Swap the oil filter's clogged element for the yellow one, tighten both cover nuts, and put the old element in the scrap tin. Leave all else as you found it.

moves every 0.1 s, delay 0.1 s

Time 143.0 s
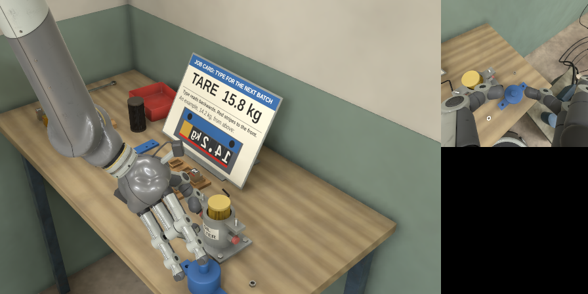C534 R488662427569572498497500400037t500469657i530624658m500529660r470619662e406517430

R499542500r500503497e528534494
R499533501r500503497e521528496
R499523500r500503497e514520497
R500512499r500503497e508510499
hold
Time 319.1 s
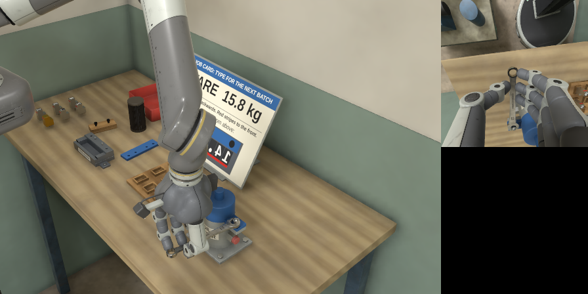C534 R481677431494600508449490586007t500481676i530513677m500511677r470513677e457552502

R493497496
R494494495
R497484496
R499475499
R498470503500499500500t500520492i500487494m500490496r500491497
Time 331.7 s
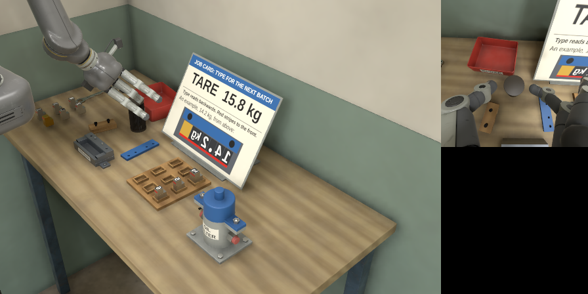C534 R434672580549577541564500423064t500453674i530626656m500540671r470621660e367526554

Rt500499497i500503497m500506501r500505496
Ri500505496
R502506501
R505513502i500505496
R506517503r500501499
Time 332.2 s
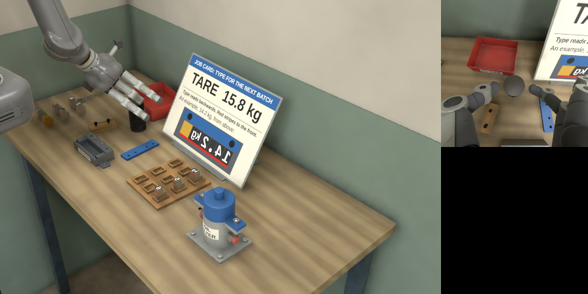C534 R434673580549577541564500423059t500458670i530621660m500540671r470623658e368527555

R506517504
R504515503
R503513502
R502508502
hold
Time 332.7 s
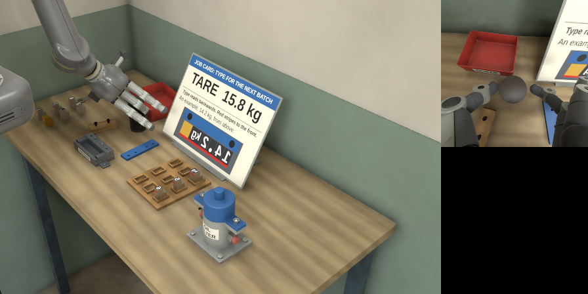C534 R437682582549577541564500423062t500456670i530623659m500542671r470624657e372535561

hold
Rt500501498i500502498m500498496
Rt500505492m500495492
Rt500505492
Rm500495493
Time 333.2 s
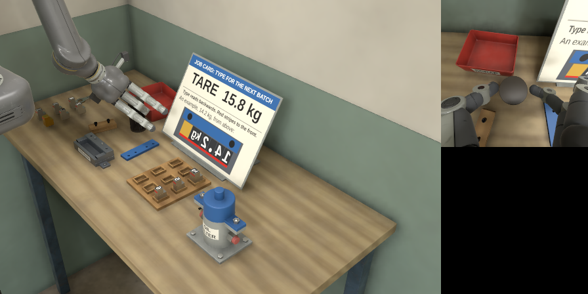C534 R437683582549577541564500423058t500458667i530622659m500539667r470624657e372536561

Rt500502497m500495496
Rt500501497m500496497
Rt500501497m500496499
Rt500499503m500498499
Rt500502504i500500499m500492497r500496503
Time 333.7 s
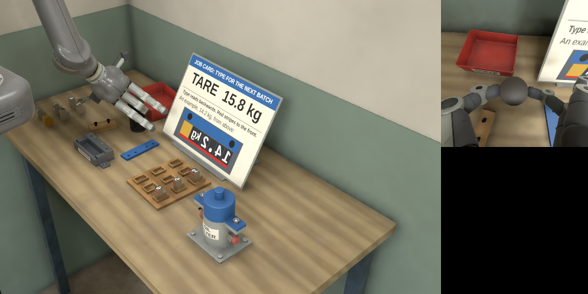C534 R437683582549577541564500423047t500462658i530622659m500533660r470624657e372536561

Rt500507503i500496503m500488495r500493506
Rt500510500i500493505m500487495r500492506
Rt500510498i500494505m500486496r500492506
Rt500511494i500496503r500492506
Rt500511493i500498501r500492505
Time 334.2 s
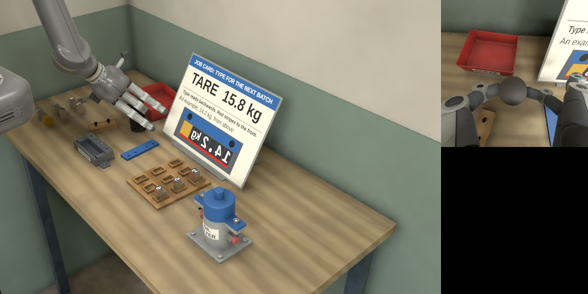C534 R437683582549577541564500423044t500463663i530611668m500530659r470616664e372536561

Ri500498501r500492505
R500499500t500510495i500498501r500492505
R500489500t500509496i500495503m500485494r500492505
R500477500i500495503r500492505e494479485
R501468503i500495503r500493504e492471479
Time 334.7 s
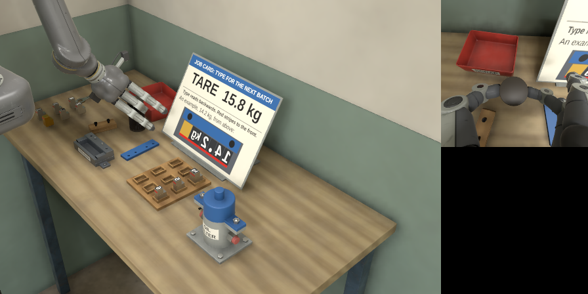C534 R437681582549577541564500423043t500464660i530607671m500531660r470604672e372534560

R501465507500499500500
R503466518500498500500
R506468530500496500500
R507472539500494500500
R509477545500493500500
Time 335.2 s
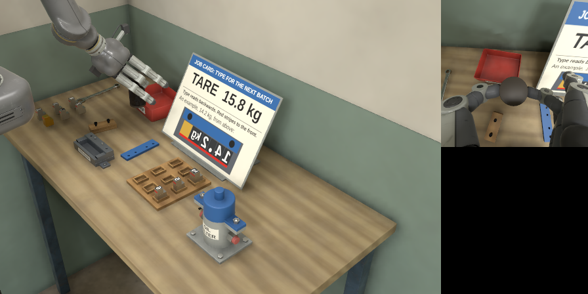C534 R438663590548577542566500425043t500463660i530603673m500530660r470597676e369519547

R509484549500493500500
R509490549500493500500
R507498542501494500500e512510509
R506506533501495500500e511513512
R503514521
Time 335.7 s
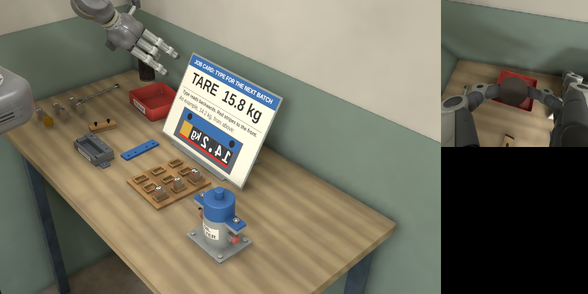C534 R443655613543577547575499433043t500463660i530602673m500530660r470597676e375519547

R502521511500498500500
R500523504
R500522500
R499514499
hold
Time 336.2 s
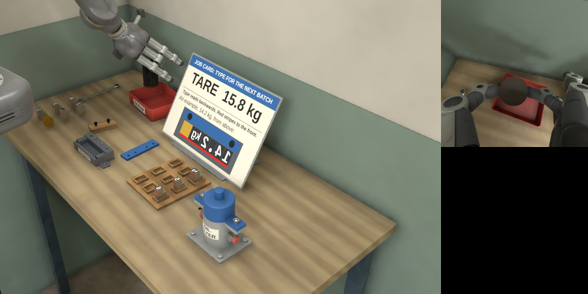C534 R444667622541577549578499437043t500463660i530602673m500530660r470597676e379528555

hold
hold
hold
R500509500
R500519500
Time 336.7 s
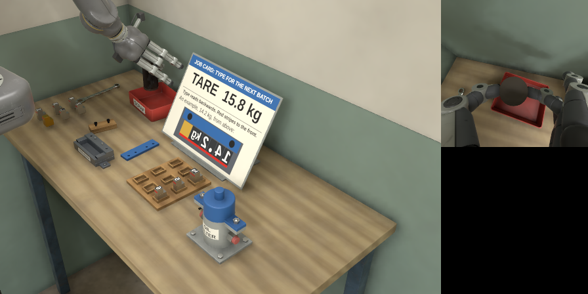C534 R444668622541577550578500437043t500463660i530602673m500530660r470597676e379529556

R501524500
R501523500e501518512
R500520499e500517511
R499516499e500514508
R499509499
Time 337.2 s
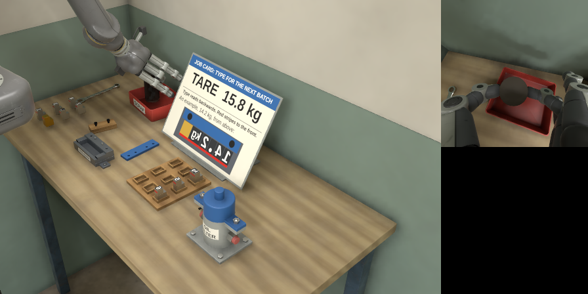C534 R445680622541577549578500437043t500463660i530602673m500530660r470597676e380538562

hold
hold
hold
R501500500t500507497i500499500m500489496
Rt500502499m500496499
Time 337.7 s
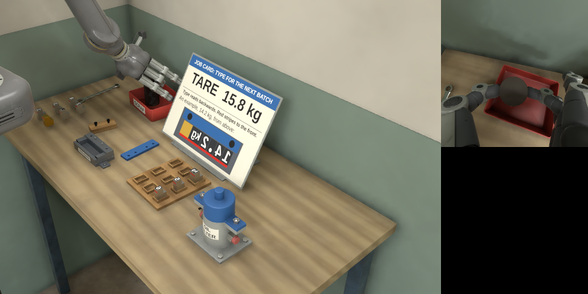C534 R444682622541577550578500437043t500463660i530602673m500530660r470597676e380540563

R500500500t500499501i500501500m500501500
Rt500498504m500502500
Rt500498505m500503500
Rt500495508m500504502
Rt500492510i500507495m500507510r500513492
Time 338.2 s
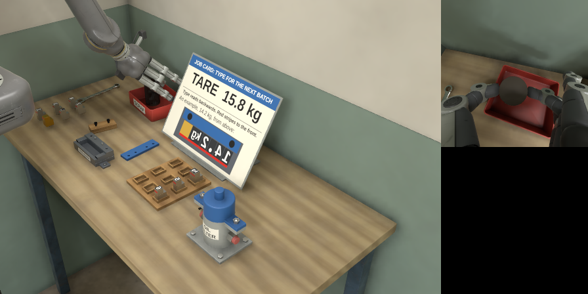C534 R444682622541577550578500437049t500460663i530603673m500533660r470597676e380540563

Rt500496506i500516489m500506510r500517490
Rt500500501i500515489m500506508r500516490
Ri500513489r500515489
Rt500501498i500508493m500501501r500511491
Rt500499499i500506495r500508493
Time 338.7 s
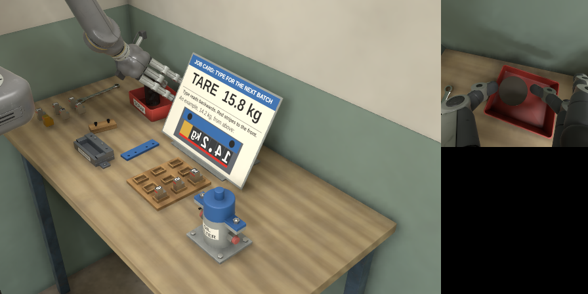C534 R444682622541577550578500437063t500455671i530618662m500542671r470616664e380540563

Rt500501498r500505496
Rt500501498
hold
hold
R498491497
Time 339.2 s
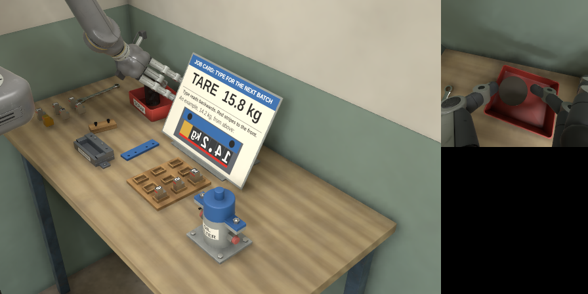C534 R444682622541577550578500437063t500456669i530624657m500542671r470625657e380540563

R496481494
R493473491
R492469487
R490470482
R489473476e489472479
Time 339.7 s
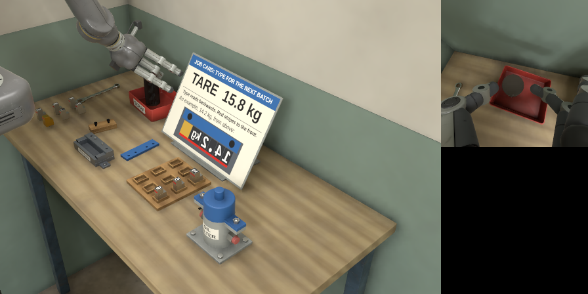C534 R442671618541577550578500437062t500456669i530624657m500542671r470625657e377530556

R489476475e490475479
R490479478e492478480
R493484483e494484483
R495489488e496489488
R498495493e498494494
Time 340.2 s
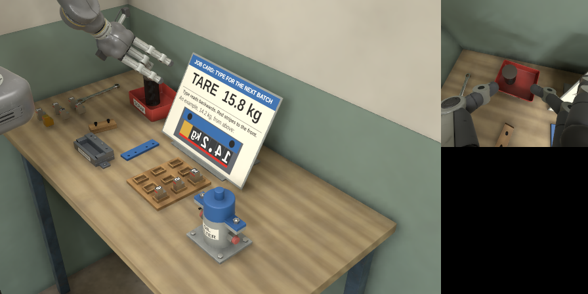C534 R436658606541577550578500437063t500456669i530624657m500542671r470625657e373517545

Re499499499
hold
hold
hold
hold
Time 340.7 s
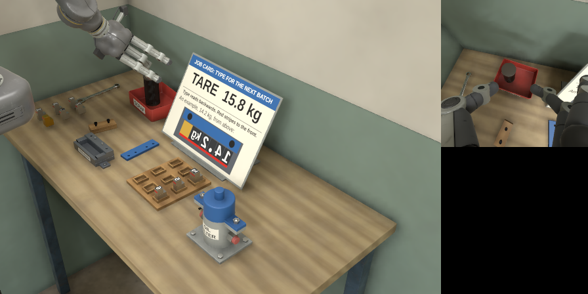C534 R435657604541577550578500437063t500456669i530624657m500542671r470625657e372515544

hold
hold
hold
hold
hold
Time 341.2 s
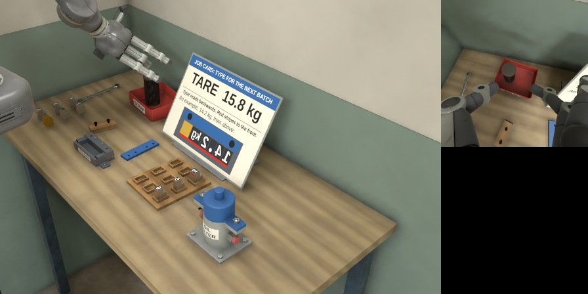C534 R435657604541577550578500437063t500456669i530624657m500542671r470625657e372515544

done
